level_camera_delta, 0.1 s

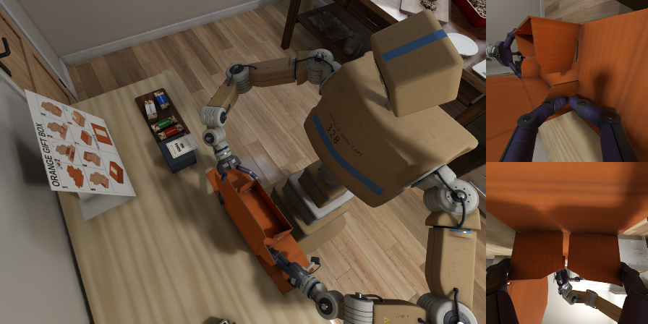R 46 872 332, 46 53 -71, 84 0 54, 126, tips 0 -85 139, 0 80 142. L 153 883 112, -56 55 62, 37 84 -40, 2, tips 0 10 146, 0 -8 146. Base. Camera 1781, 5 88 47, 100 -6 0

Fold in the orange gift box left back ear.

R500500499500501500500t500508504i500486505 L480499529502495502502t500500500i500499501 B500500500
